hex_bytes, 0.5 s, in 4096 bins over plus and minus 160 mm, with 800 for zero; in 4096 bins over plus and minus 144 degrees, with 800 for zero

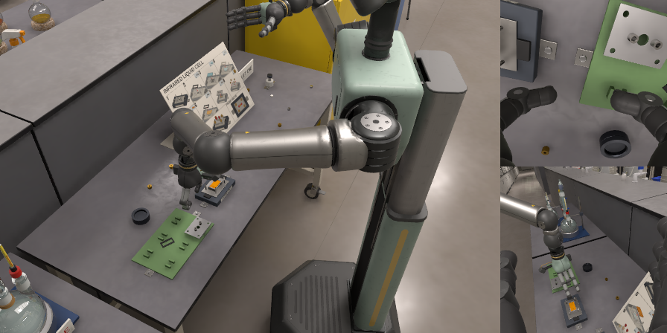R -9 650 1375, -72 7 -69, -69 5 72, 126, tips 0 -75 145, 23 74 147, 0 74 147, -23 74 147. L -180 1070 1016, 1 100 0, -31 1 -95, 46, tips 0 33 129, 23 -100 131, 0 -31 131, -23 -102 129. Base. Camera 1146, 0 67 74, 100 0 0

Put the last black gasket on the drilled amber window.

80080080080080080000080080080080080080080080080080080080073CABA8008007FF58BA2C8008008008007FA7F3800800800800800800800800800
